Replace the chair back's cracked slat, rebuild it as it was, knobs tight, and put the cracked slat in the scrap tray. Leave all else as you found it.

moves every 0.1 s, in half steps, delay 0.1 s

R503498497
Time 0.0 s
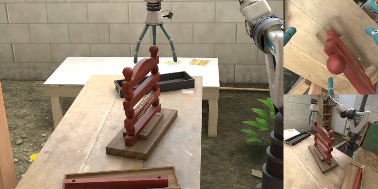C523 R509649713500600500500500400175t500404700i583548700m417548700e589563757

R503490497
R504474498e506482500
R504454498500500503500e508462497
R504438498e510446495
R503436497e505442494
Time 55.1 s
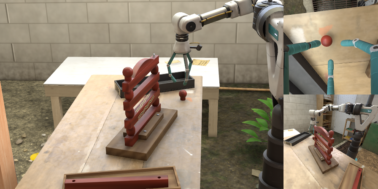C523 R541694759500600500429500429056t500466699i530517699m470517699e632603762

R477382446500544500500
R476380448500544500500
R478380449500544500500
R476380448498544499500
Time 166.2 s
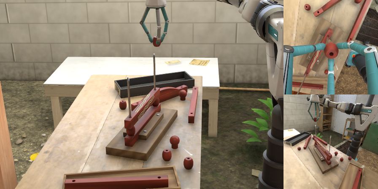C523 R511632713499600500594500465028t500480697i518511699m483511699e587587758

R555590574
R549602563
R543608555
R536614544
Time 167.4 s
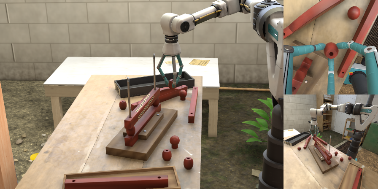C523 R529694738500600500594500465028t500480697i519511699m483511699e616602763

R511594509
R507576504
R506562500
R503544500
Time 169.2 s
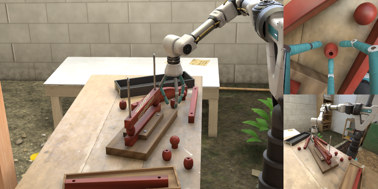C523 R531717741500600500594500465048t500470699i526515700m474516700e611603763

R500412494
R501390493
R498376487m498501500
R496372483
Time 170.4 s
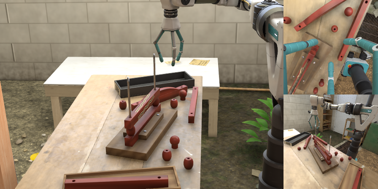C523 R527662734499600500594501465070t500459699i536520700m465521699e614599763

R473396443
R460420418
R451450397
R446472388
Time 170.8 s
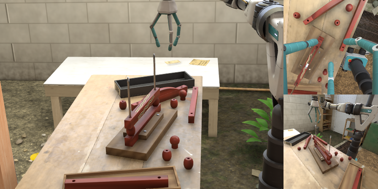C523 R523640725499600500594501465070t500459699i536520700m465521699e602596762

R445488382
R444494381
R444498381
R444504384
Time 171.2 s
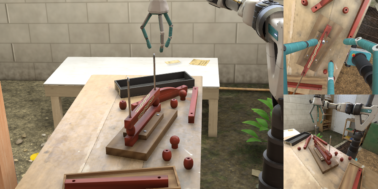C523 R512637705500600500594500465070t500459699i536520700m465521699e582593756

R449530396
R458562411e446474467
R469592432
R478606449
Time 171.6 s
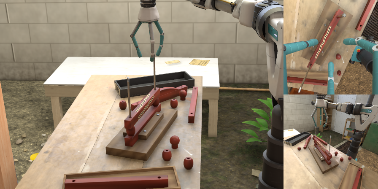C523 R503642686501600500594500465070t500459699i536520700m465521699e565592748

R484618457
R483620462
R486612467e481542489
R491598474
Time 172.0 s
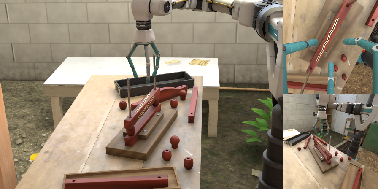C523 R498662678500600500594500465070t500459699i536520700m465521699e560596745

R496578483
R498556490
R501532496
hold
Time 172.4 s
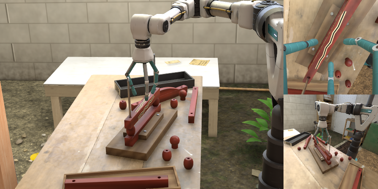C523 R497678674500600500594500465070t500459699i536520700m465521699e557601743

R503502497
hold
hold
R501512498
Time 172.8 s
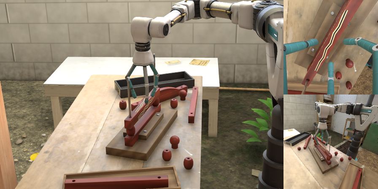C523 R497680674500600500594500465070t500459699i536520700m465521699e557602743

R501526498
R501540498
R501544498
R501542498
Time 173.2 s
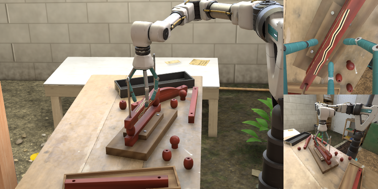C523 R497685674500600500594500465070t500459699i536520700m465521699e557604743

R501532498
R503520497
hold
hold
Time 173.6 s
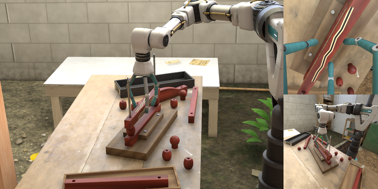C523 R497691674500600500594500465070t500459699i536520700m465521699e557607743

Rt500503500i497499500m502498500
Rt500508500i492496500m507496500
Rt500512500i489494500m510494500
Rt500512500i489494500m510494500
Rt500512500i489494500m510494500
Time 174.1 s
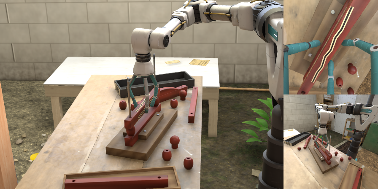C523 R497691674500600500594500465054t500467699i529517700m471517700e557607743

Rt500512500i489494500m510494500
Rt500503499i495497499m505497499
Rt500516494i481487492m520488492
Rt500530487i465477481m535478482
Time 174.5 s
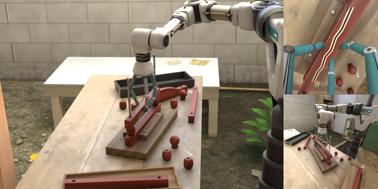C523 R497691674500600500594500465033t500477700i518512700m481512700e557607743

Rt500539483i460473476m539474477
Rt500540482i475473483m524474484
Rt500543481i476470483m523471484
Rt500540484i477469484m522470485
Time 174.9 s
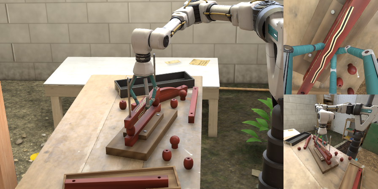C523 R497691674500600500594500465017t500478698i504511695m496511694e557607743

Ri477468484m522469485
Rt500540483i478468483m521469484
Ri479468483m520469484
Ri480468484m519468485
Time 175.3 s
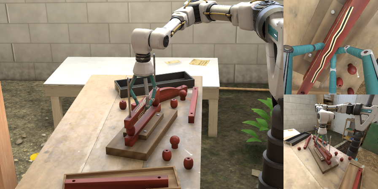C523 R497691674500600500594500465016t500478698i504510696m496510695e557607743

Ri481467484m518468485
R500496500
R500494500i483467485m516468486
Rt500542482i484467485m515467486
Ri485466485m514467486
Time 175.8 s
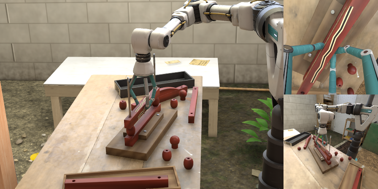C523 R497691674500600500594500465016t500477698i504509696m496509695e557607743

Ri486466486m513466487
hold
Rt500543482i487465486m512466487
R501494498
R503488497
R503478497
R503468497
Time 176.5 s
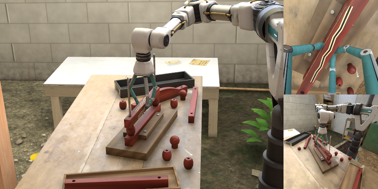C523 R497690674500600500594500465016t500476698i504508696m495508696e557607743

R503462497
R503460497e502482501
R503460497e502480501
R503462497e502482501
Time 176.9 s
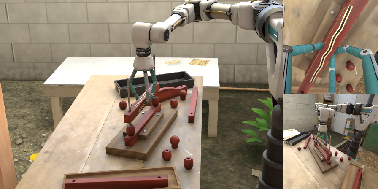C523 R497684674500600500594500465015t500476698i504508696m495508696e557605743

R503462497e502484501
R501462498
R503458500
R504458498t500545481i488467487m511468488
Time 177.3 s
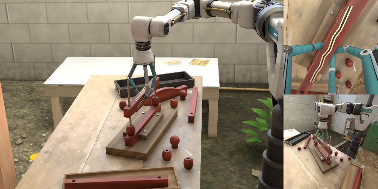C523 R497678674500600500594500465015t500476698i504508696m495508696e557602743

R503458497
R503460497
R501460498
R503462497
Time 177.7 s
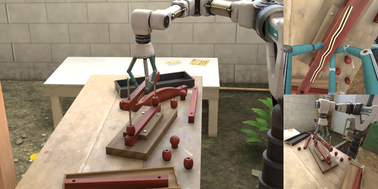C523 R497671674500600500594500465015t500476698i504508696m495508696e558599743

R503462497
R503462497
R503460497
R503460497
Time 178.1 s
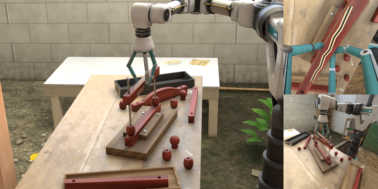C523 R497665674500600500594500465015t500476698i504508696m495508696e558597743

R503460497
R503462497
R501462498
R504462498
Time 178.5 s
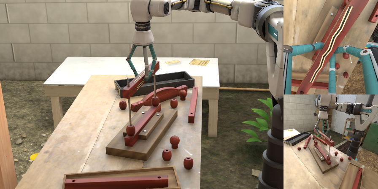C523 R497660674500600500594500465015t500476698i504508696m495508696e557595743

R503460497e501480498
R503462497t500545480
R503470497
R503482500
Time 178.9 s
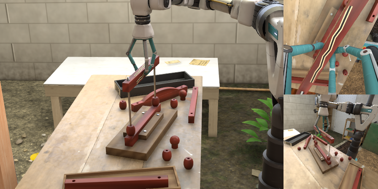C523 R498653674500600500594500465015t500475698i504508696m495508696e557591743

hold
hold
hold
R503490497
R503484497
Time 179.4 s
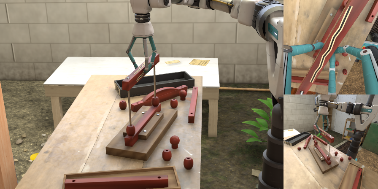C523 R498651674500600500594500465015t500475698i504508696m495508696e557591743

R503474497
R503470497500498500500
R503468497
R503470497t500546479m510469488
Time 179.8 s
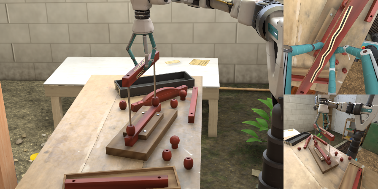C523 R498648674500600500594500465015t500475698i504508696m495508696e557590742

R503478497
hold
hold
hold
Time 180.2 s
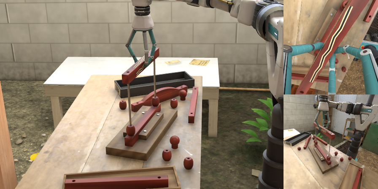C523 R498645674500600500594500466015t500475698i504508696m495507696e557588742

hold
hold
hold
R503498497
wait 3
R503490497
R503482497
R503474497
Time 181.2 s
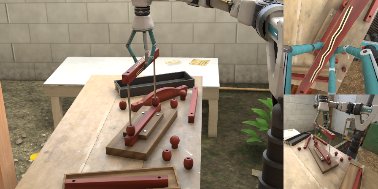C523 R498645674500600500594500466015t500475698i504507696m495507696e557588742

R503470497
R503470497
R503472497
R503480497
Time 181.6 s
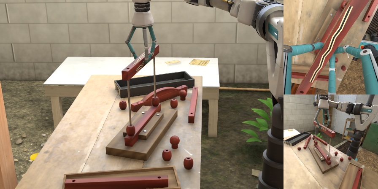C523 R498641674500600500594500466015t500475698i504508696m495507696e556587741

hold
hold
hold
R505474504
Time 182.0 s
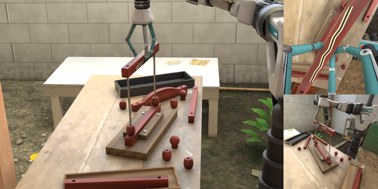C523 R498639674500600500594500466015t500475698i504508696m495507696e556586741

R505454515500504500500
R508450549500510500500
R511464583500516500500e554498538
R512482613500520500500e569508548
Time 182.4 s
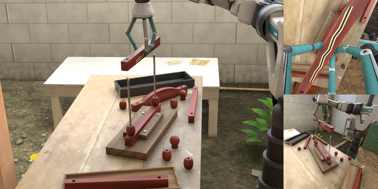C523 R498633679500600500593500463015t500475698i504508696m495507696e558584742

R514494625500522500500e579516552
R516500626502522501500e576518546
R516506626502524501500
R515510624502524501500
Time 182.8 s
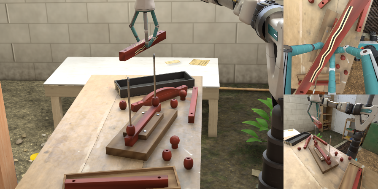C523 R500632698500600499588500452015t500475698i504508696m495507696e571586751

R515518624501524498500
R514530620501524498500
R513542617503524500500
R514556610502524501500
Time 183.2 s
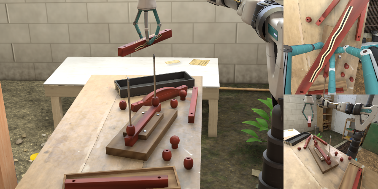C523 R502637723500600499579499438015t500475698i504507696m495507696e582591756

R514566604502524501500
R512574600502524501500i489468488m510469489
R512576600502522501500
R512576600502522501500
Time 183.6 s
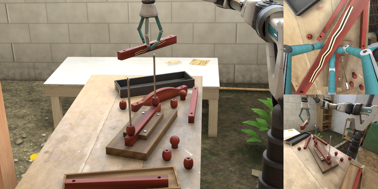C523 R504649742500600499569500427015t500475698i504508696m495507696e592595760

R513574598502522501500
R513576598502524501500
R513576598503524500500
R512576600502524501500
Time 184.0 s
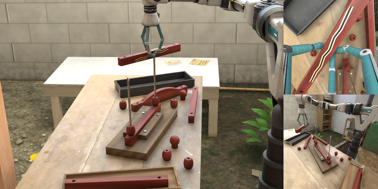C523 R506662758500600499559500419015t500475698i504508696m495507696e598598761

R511574598502524501500
R512574600502524501500
R513576598502522501500
R513576598502522501500e476508498
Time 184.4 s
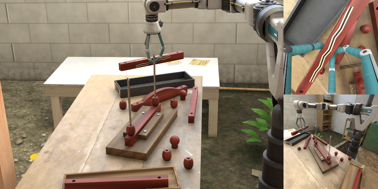C523 R508676777500600499547499411015t500475698i504508696m495507696e599600762

R513574595502522501500e468508494
R509572584503520500500
R510570569503518500500
R506560542
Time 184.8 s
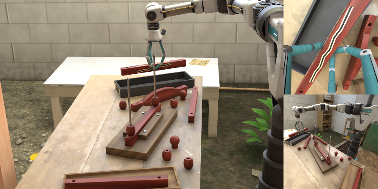C523 R509692796500600499533499406015t500475698i504508696m495507696e595602761

R506548521502506501500
R503526505
R503510500
hold
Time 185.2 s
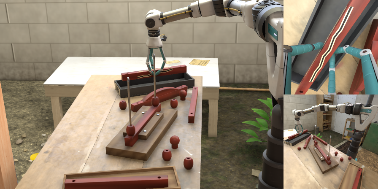C523 R510701800500600500529500404015t500475698i504508696m495507696e591604760

hold
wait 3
R504492495
hold
hold
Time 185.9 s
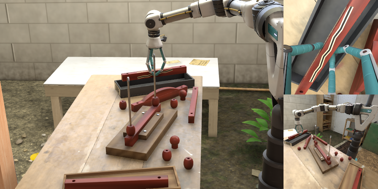C523 R510701800500600500529500404015t500475698i504508696m495507696e591604760

hold
hold
R503512497
R503530497
R503548497m511469488
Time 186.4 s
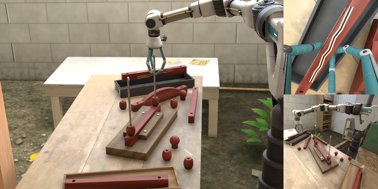C523 R510701800500600500529500404015t500475698i504508696m495507696e591605760

R501552498502498501500
R501546498
R504538498
R504528498
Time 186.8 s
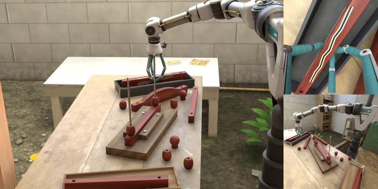C523 R510711800500600500530500405015t500475698i504508696m495507696e589607759

R503522497500500500500t500536486i488480491m513481491
R503510497t500513497i497492498m503492498
R503502497t500499500i501500500m499500500
Rt500498500i501500500
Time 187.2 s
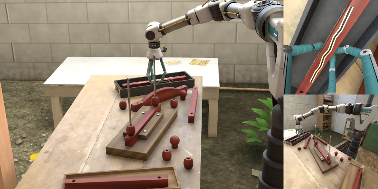C523 R510716800500600500530500405016t500475698i504508696m495508696e587609758

Rt500499500i502500500m498500500
Rt500499500i502500500m498500500
Rt500495500i508503501m492503501
Rt500490500i520508502m481508502
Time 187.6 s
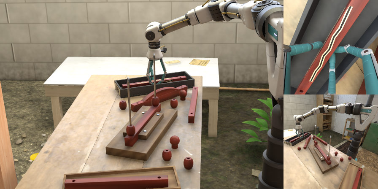C523 R510716800500600500530500405022t500471699i506509697m492509696e587609758

Ri518506502m483506502
Rt500497501
Rt500502501i504500501m496501501
Rt500504501i502500501
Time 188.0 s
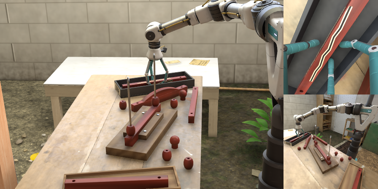C523 R510716800500600500530500405052t500463699i525516699m474516699e587609758

Rt500505500m499500501
hold
hold
hold
R504472495t500498500i503501500m498501500
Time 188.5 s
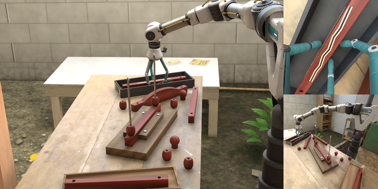C523 R510716800500600500530500405050t500468700i527516700m473516700e587609758

R502446494500502500500t500492500i507504500m493504500
R500412487t500491500i508505500m492505500
R498392472500504500500
R494388448
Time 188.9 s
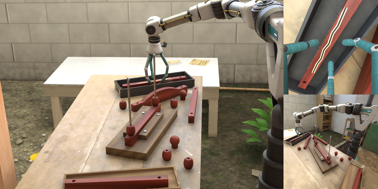C523 R510706799499600500529500404066t500460700i534520700m466520700e590607759

R490394426500504500500t500499500
R487404407i501500500m499500500
R485410400500504500500
R485414395498504499500
